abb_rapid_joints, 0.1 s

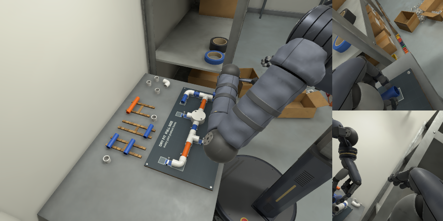R joints -47 39 -19 122 -4 33 13, 258 -102 151, 61 61 -50, 36 35 86, 96, tips 15 -12 123, 21 106 124, 4 106 125, -13 107 122, -28 104 102. L joints 4 40 -46 127 30 -61 -1, 334 83 69, 2 2 -100, -55 83 0, 7, tips 16 -31 124, 16 -61 126, 7 -45 63, -10 -43 56, -22 -42 51. Torso joints 842. Camera -36 718 700, 54 -41 -73, -61 -79 -1
T_ROB_R: MoveAbsJ [-47.0,38.9,-18.6,121.6,-3.6,33.1,13.2], vmax, fine, tool0;
T_ROB_R: g_MoveTo 96.0;
T_ROB_R: Set_thumb [14.9,-12.1,123.1];
T_ROB_R: Set_index [21.1,105.7,124.2];
T_ROB_R: Set_middle [4.0,106.4,125.3];
T_ROB_R: Set_ring [-12.5,106.7,121.6];
T_ROB_R: Set_little [-28.1,104.4,102.2];
T_ROB_L: MoveAbsJ [4.5,40.0,-45.7,126.5,29.5,-60.8,-0.5], vmax, fine, tool0;
T_ROB_L: g_MoveTo 6.6;
T_ROB_L: Set_thumb [15.9,-31.5,124.0];
T_ROB_L: Set_index [16.2,-60.6,125.7];
T_ROB_L: Set_middle [6.6,-45.5,62.7];
T_ROB_L: Set_ring [-10.3,-43.1,56.1];
T_ROB_L: Set_little [-21.8,-41.7,51.2];
Set_torso [841.7];

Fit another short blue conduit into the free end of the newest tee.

T_ROB_R: MoveAbsJ [-47.0,38.8,-18.7,121.6,-3.7,33.1,13.2], vmax, fine, tool0;
T_ROB_R: Set_thumb [14.9,-12.0,123.1];
T_ROB_R: Set_index [21.1,105.6,124.3];
T_ROB_R: Set_middle [3.9,106.3,125.3];
T_ROB_R: Set_ring [-12.6,106.7,121.6];
T_ROB_R: Set_little [-28.2,104.3,102.2];
T_ROB_L: MoveAbsJ [5.0,37.7,-48.5,122.4,29.6,-57.9,-3.9], vmax, fine, tool0;
T_ROB_L: g_MoveTo 0.0;
T_ROB_L: Set_thumb [17.9,-48.4,118.2];
T_ROB_L: Set_index [18.4,-42.9,118.9];
T_ROB_L: Set_middle [6.5,-45.5,62.6];
T_ROB_L: Set_ring [-10.6,-42.6,55.6];
T_ROB_L: Set_little [-21.4,-41.6,51.2];
